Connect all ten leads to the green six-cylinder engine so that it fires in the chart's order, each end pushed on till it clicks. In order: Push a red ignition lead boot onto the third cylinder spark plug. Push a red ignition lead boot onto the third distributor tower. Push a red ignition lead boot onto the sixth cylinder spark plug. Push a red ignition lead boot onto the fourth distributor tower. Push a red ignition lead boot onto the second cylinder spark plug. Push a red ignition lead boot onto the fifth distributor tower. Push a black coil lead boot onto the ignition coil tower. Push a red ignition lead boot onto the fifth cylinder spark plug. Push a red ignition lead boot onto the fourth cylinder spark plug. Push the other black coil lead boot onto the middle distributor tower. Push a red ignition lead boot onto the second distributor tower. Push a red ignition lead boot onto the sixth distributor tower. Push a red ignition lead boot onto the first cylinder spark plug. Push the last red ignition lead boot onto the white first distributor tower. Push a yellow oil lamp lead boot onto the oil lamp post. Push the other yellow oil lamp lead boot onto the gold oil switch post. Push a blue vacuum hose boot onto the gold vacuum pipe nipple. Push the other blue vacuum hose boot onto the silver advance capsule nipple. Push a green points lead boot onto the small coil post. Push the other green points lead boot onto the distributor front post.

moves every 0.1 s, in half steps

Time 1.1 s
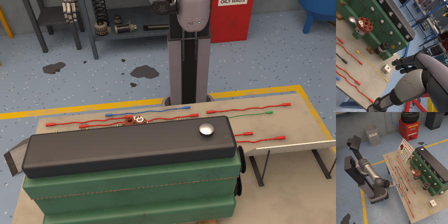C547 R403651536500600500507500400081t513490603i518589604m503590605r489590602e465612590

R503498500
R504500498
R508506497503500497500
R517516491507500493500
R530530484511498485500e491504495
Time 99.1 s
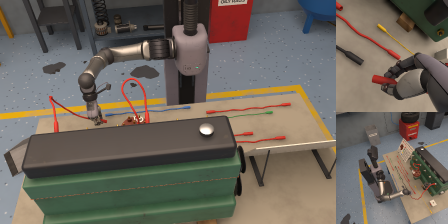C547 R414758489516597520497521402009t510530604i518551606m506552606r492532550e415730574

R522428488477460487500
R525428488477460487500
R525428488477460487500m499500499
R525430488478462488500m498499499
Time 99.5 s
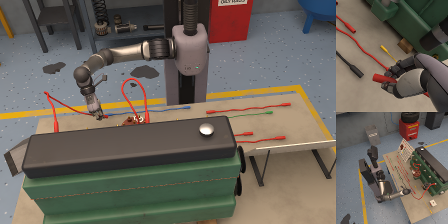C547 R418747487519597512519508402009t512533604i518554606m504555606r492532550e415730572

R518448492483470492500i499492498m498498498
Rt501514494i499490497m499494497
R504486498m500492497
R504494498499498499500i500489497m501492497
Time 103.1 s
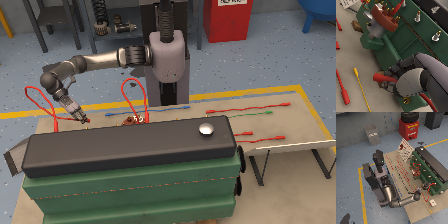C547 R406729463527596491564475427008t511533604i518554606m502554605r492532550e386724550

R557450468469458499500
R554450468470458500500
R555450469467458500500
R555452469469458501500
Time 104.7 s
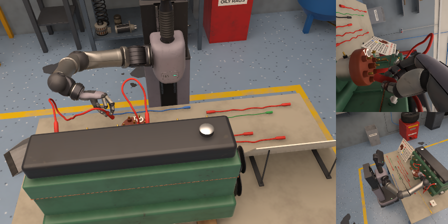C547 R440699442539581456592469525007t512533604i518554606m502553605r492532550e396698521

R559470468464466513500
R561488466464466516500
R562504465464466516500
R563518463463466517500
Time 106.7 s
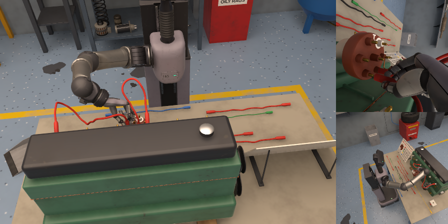C547 R456703432529581449581507558007t513533604i518554606m502553605r492532550e412689507

R503516503
R501518501
R501518501
R501514501
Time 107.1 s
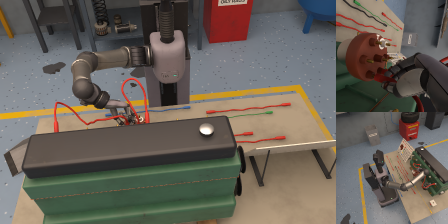C547 R456705433529581449581507558007t512533604i518554606m502553605r492532550e411689507

hold
R503508500
hold
hold
hold
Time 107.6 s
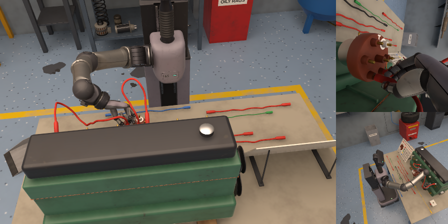C547 R456706433529581449581507558007t512533604i518553606m502553605r492532550e411690507

hold
Rt500510496i500493498m501496498r500500501
Rt502509497i501491497m503496498r500502505
Rt503520491i500486495m503491496r500503503
Rt504528486i499482493m502487494r500502500
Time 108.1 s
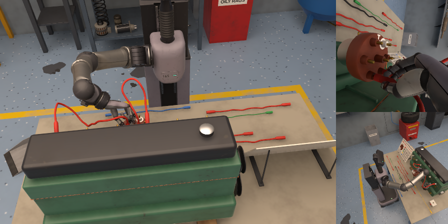C547 R457706433529581449581507558007t513533604i520552606m504553605r492534552e411690507

hold
R500506500r500500498
Rr500501498
R500510500t504528485
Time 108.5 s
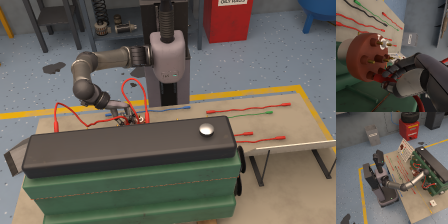C547 R456706433529581449581507558005t513533604i522549605m504552605r492535549e411690507

R501514499
R501520499r500501498
R503526497
R503532497
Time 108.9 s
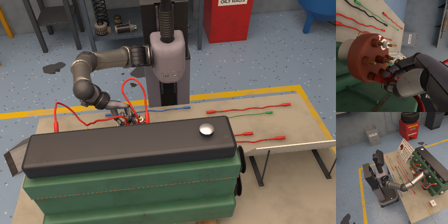C547 R456707433529580448581507558005t512533604i522549605m504552604r491536548e410690507

R503536494
R503536494
hold
hold
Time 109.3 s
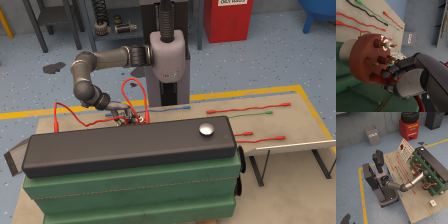C547 R456708433530580448582507557005t511533604i522548605m504552604r491536547e410691508

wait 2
R503520494
R503512494
R503506494
R503498494
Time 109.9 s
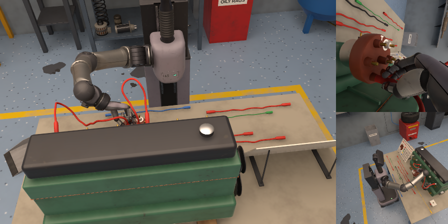C547 R456708433529580448581507558005t511533604i522548605m504553604r491536547e410691508

R501492496
R503488497
R501488499
R503488500
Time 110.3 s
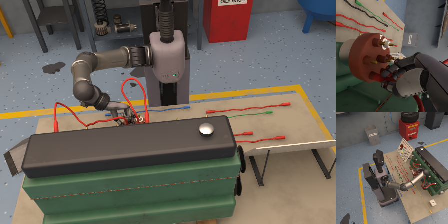C547 R456707432529581449581507558005t513534604i523549605m504553605r492536547e411690507

hold
Rm501485493
hold
hold
Rt502524488i494487495m499487494
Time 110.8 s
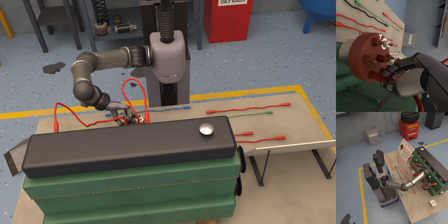C547 R456707432529581450581507558005t515534604i523550605m506553605r492536547e411690507

Rt500510495i496495497m499494497r500499503
Rt498493500i497505499m499502499r500500505
Rt498486501i499508500m500505500r500498507
Rt498485501i499509501m500505500r500498507
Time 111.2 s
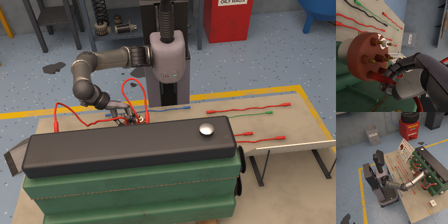C547 R456706432529581449581507558018t513526604i520556605m505557605r492535553e411690507

Rm500504500r500499506
R501502501t500496500i499502500m500501500r500500504
Rr500500503
Rt500501500i500499500
Rr500500501
R501500501
R500498503r500500499
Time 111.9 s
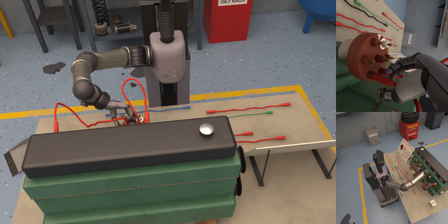C547 R456706432529581449581507558027t513520605i520559606m505559605r492533558e411690507

R498496509
R491492516
R484486526r500500499
R475480539503502500500e470508527
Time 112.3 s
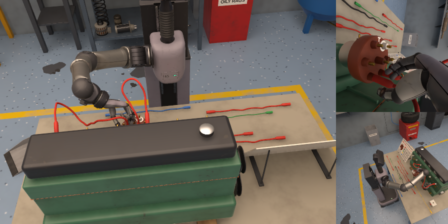C547 R455705434529581449581507558027t513520605i520559606m505559605r492533557e410690509

R468484550506508497500
R463492556511516494500
R462506557515524489500
R463520556522532485500
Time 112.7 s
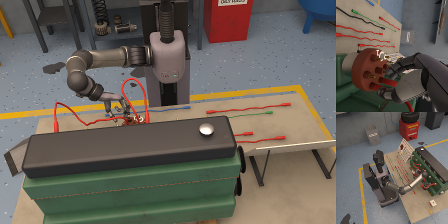C547 R449704442528582451585503553027t513520605i520559606m505559605r492533556e403692515

R464530554525538485500
R464534554526540483500
R464536554526540483500
R464536554526542483500
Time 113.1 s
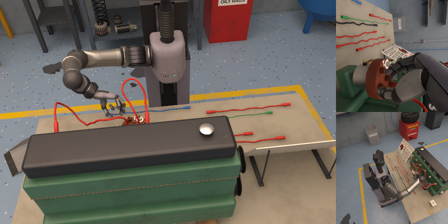C547 R443709450525586456594490533027t513520605i520559606m505559605r492533556e394699525

R464538554526542483500
R464538554526544486500
R464538554525544488500
R466536553525544488500
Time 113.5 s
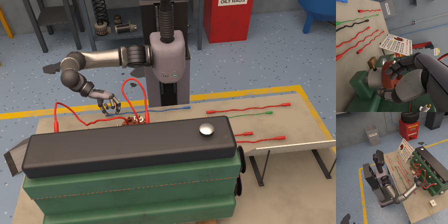C547 R438715459523590462597479509027t513520605i520559606m505559605r492533556e388709536

R466536553525544488500
R466536553525544488500
R471530544521538492500
R482520529
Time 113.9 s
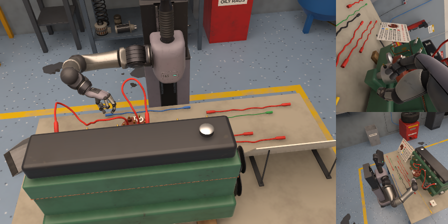C547 R432721467521593469595473483027t513520605i520559606m505559605r492533556e386720545

R492510515507512498500
hold
hold
R501500501
hold
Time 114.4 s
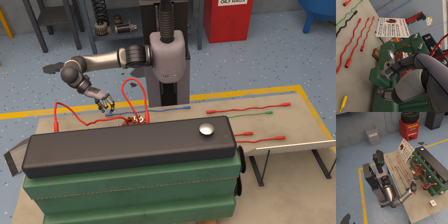C547 R431722469520593471593473477027t513520605i520559606m505559605r492533556e386723547

Rt504512500i497507499m498494501r500499504
Rm498488495r499501507
Rt504511500i498506500m499488495r499501507
Rm500489494r499502507
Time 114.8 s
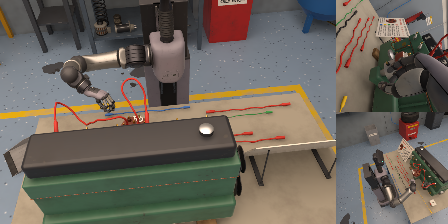C547 R431722469520593471593473477014t516530605i518565605m503549602r491534562e386723547

Rm501489493r499503507
Rt500501500m501490493r500503507
Rm500490493r500504507
Rm500491492r500504507
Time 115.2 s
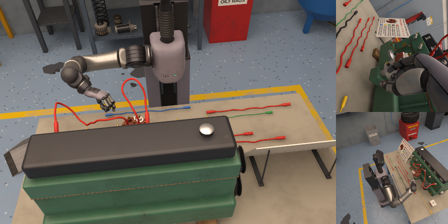C547 R431722469520593471593473477006t517532605i518566606m504536594r491537570e386723547

Rm499492492r500505507
Rm501492491r500506507
Rm501494492r500506506
Rm501496493r500507506
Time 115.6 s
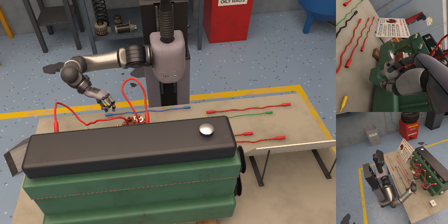C547 R431722469520593471593473477002t517532605i518566606m504527585r491542578e386723547

Rm500498495r499507506
Rm500499495
Rm500500496r500503504
Rm500500496r500502504 B500502500
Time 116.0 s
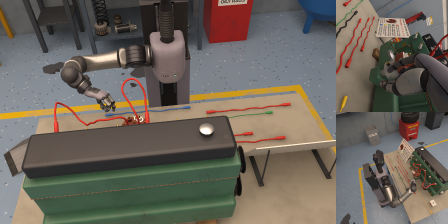C547 R431722469520593471593473477001t517532605i518566606m505525578r490550585e386723547

Rm500500496 B499507500
Rm500500496r500502503 B498514500
Rm500500496r500502503 B496522500
Rm500501496r500502503 B495529500
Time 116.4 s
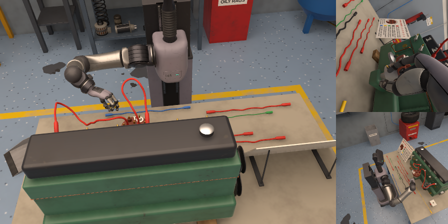C547 R435723470520593471593473477001t517532605i518566606m505526574r490552590e391723548

Rm500501496r500502503 B494536500
Rm500501496r500502503 B493543500
Rm500501496r500502503 B492549500
Rm500501496r500503503 B491555499
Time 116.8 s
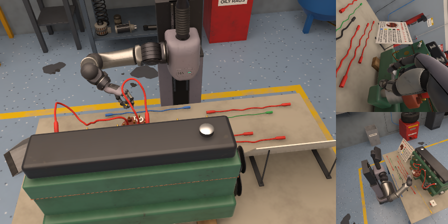C547 R452722474520593471593473477001t517533605i518566606m505527569r490555594e407723553

Rm500501496r500503503 B491560499
Rm500502497r500503503 B490564500
Rm500501498r500503503 B489568500
Rr500503502 B488571500
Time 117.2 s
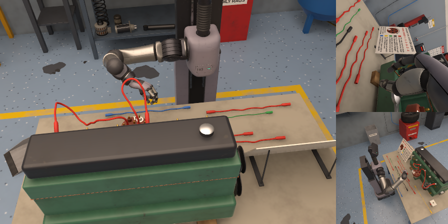C547 R477722481520593471593473477002t517533605i518566606m505529565r490559598e433723559

Rr500503502 B488573499
Rr500503502 B488575500
Rr500503502 B488576500
Rr500503502 B488575500
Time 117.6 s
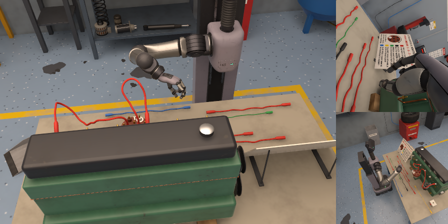C547 R508722489520593471593473477002t517533605i518566606m505529564r490563600e463723567

Rr500503502 B488574499
B488573499
B489570500
B490567500
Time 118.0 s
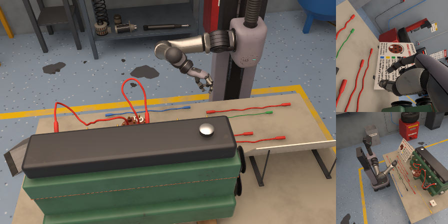C547 R537722496520593470593473477002t517533605i518566606m505529564r490566602e492723575

B490563500
B490559500
B491553500
B493547499
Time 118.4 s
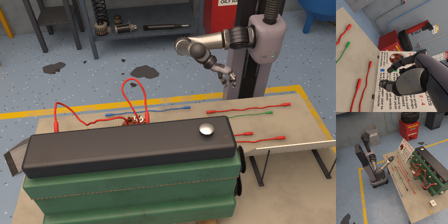C547 R561722503520593470593473477002t517533605i518566606m505529564r490566602e516723581

B494541499
B495535500
B495527500
B496520500
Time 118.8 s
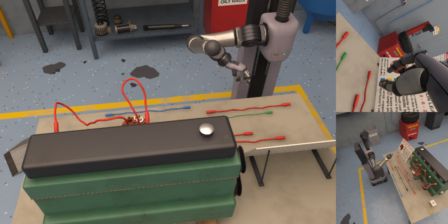C547 R574722506520593470593473477002t517533605i518566606m505529564r490566602e531723585

B498512500
hold
hold
hold
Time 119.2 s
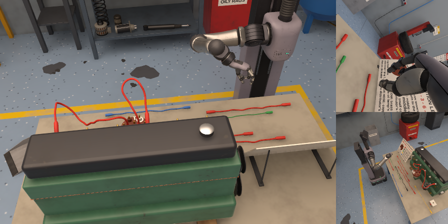C547 R578722507520593471593473476002t517533605i518566606m505529564r490566602e534723585

hold
hold
hold
hold
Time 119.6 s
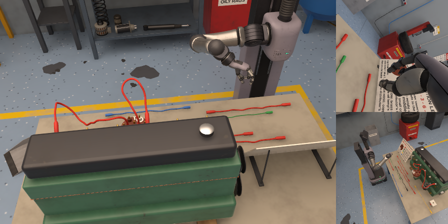C547 R578722507520593471593473477002t517533605i518566606m505529564r490566602e534723585

R502516486507514498500
R502534472513528495500
R502550459518540495500
R501556455520544493500
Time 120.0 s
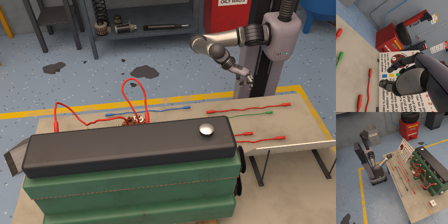C547 R578727503518595474588473462002t517533605i518566606m505529564r490566602e534723585

R502558453521546495500
R502558453521546495500
R502558453520548496500
R502558453520548496500
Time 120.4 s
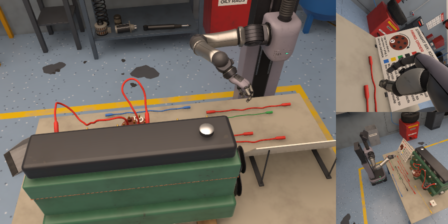C547 R578737496515597481575476439002t517533605i518566606m505529564r490566602e534722584

R503558452518548498500
R502558453518548498500
R502558453518548498500
R502558453517548499500
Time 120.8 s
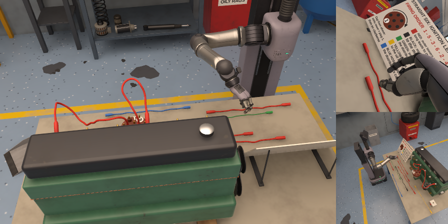C547 R578746488513598488557483419002t517533605i518566606m505529564r490566602e534719581

R502558453518548501500
R503558452517548502500
R502558453517548502500
R501558452516550504500
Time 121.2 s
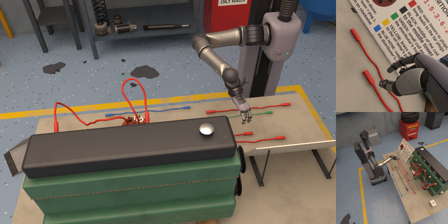C547 R578755481510599495534492406002t517533605i518566606m505529564r490566602e535715574

R501558452516550504500
R502556453514546505500
R503540467510534504500
R503522481506520503500
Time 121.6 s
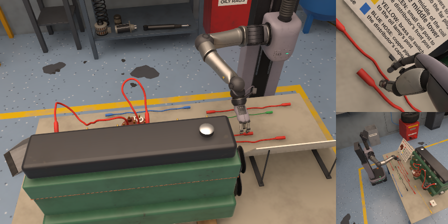C547 R578763475507600500512499401002t517533605i518566606m505529564r490566602e539710565

hold
hold
hold
hold
R509514508
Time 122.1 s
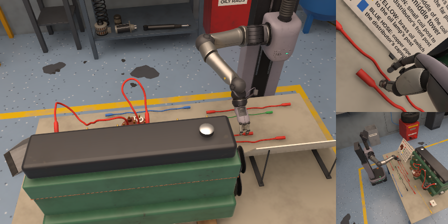C547 R578764474507600501510500400002t517533605i518566606m505529564r490566602e539709564

R516530515500502503500
R521540519
R519540518
R513534512
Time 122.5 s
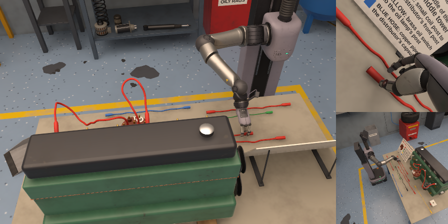C547 R580769476506600501509500400002t517533605i518566606m505529564r490566602e539710564

R507528507
R503522503
R501520501
R501514501
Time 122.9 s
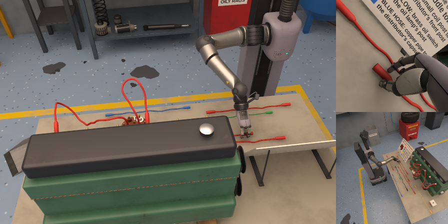C547 R581774477506600501509500400002t517533605i518566606m505529564r490566602e540710563

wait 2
Rt500499500
Rt501500500i500501499
hold
Rt501501499
R500500500t501502499
R500498500
Rt501503500i500500501
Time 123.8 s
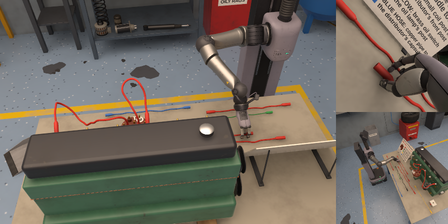C547 R581774477506600501509500400001t517534604i518567605m505529564r490566602e540710563

hold
Rt500499501i500499501
Rt499497501
Ri500498500
